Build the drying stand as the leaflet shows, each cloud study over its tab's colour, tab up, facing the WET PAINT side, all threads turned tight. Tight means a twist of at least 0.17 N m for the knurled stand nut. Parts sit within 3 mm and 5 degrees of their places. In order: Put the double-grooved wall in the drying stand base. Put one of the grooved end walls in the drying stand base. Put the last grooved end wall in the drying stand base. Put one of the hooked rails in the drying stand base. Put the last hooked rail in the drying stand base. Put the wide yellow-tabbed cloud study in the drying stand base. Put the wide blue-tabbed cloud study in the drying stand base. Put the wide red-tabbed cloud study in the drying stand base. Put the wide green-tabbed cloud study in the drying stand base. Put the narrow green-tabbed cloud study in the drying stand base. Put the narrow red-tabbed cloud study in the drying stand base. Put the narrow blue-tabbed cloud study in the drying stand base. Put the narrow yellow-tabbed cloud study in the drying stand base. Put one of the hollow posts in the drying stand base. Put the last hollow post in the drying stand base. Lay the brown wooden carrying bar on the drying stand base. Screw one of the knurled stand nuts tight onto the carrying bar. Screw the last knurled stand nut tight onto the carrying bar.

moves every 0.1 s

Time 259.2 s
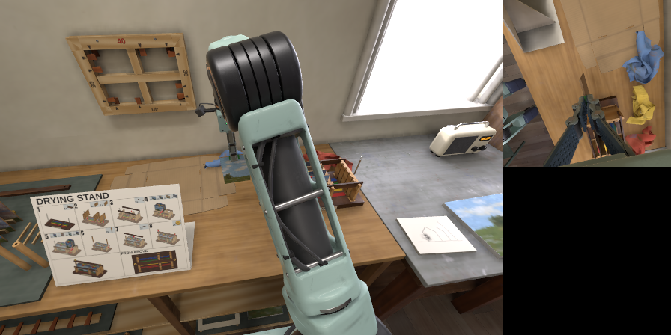C542 R482616394505600500484501599003e498523312

B500491500
B499494500
hold
hold
hold
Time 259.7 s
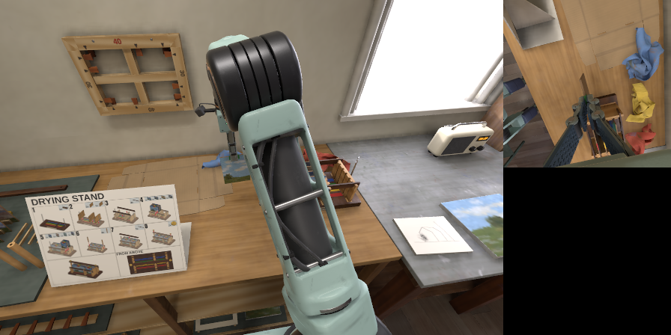C542 R482616394505600500484501599003e498523312

hold
hold
R518494500
R536488499
R549483500500500500500
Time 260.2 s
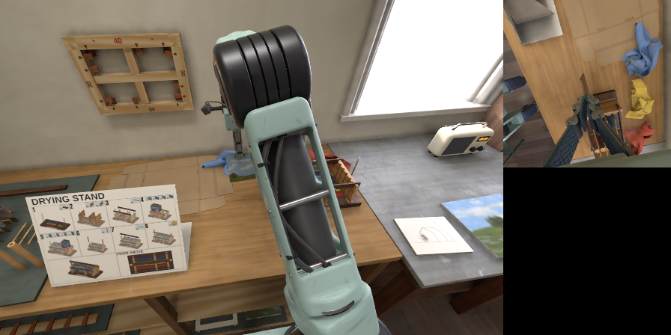C542 R490613394505600500484500599003e502521310

R553482501500501499500
R553482503
R554482505
R554481507500500499500
R553481508500500498500
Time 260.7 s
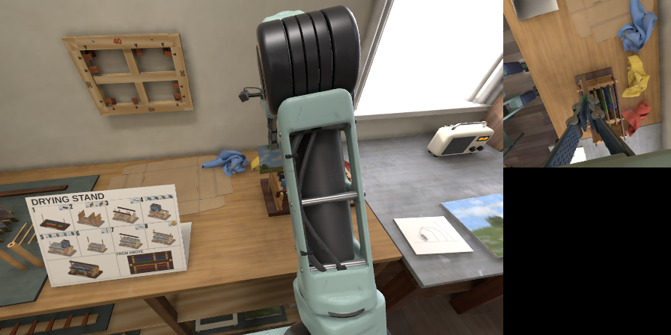C542 R518603396506600501485500599003e512517309

R552482510
R552483512
R552483514500501499500
R551485515
R552487517501500498500
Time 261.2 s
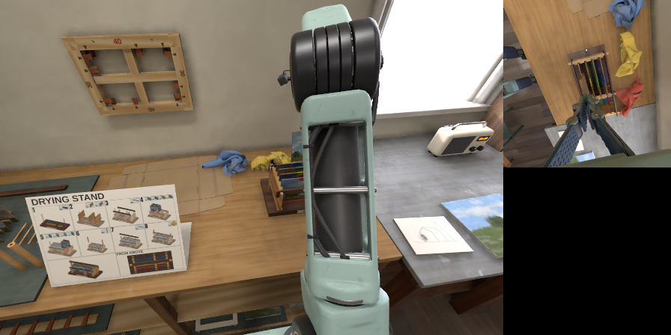C542 R543595402507600500486501599003e522521317

R552490519
R551494520
R551500522500501499500
R547512523
R541525522501500499500
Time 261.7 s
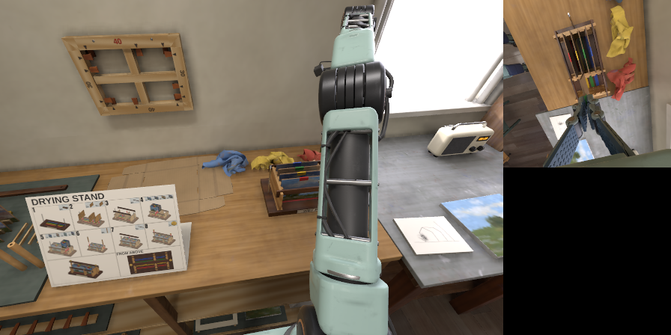C542 R573593414509600501487501599003e539538332

R528539516
R514547509
R504547504
R499540502
R499523500
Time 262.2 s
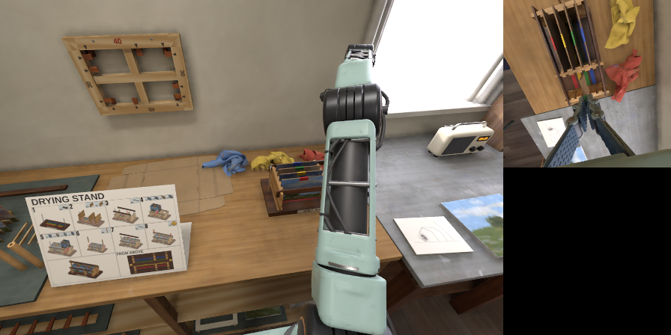C542 R582616418510600501486500599003e542545336

hold
hold
R499500500
hold
R499505500
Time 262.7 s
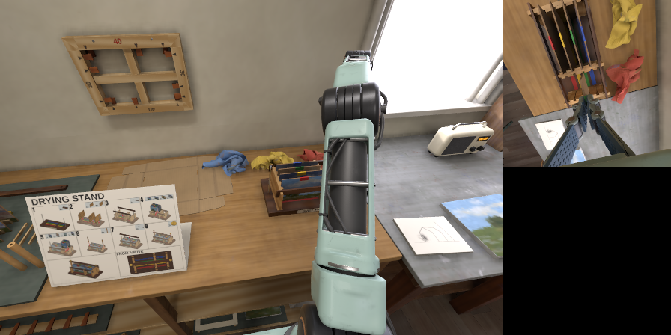C542 R581618418510600502486500599003e542545336

R499509499
R499509499
R498507500
R497504500
R496503500
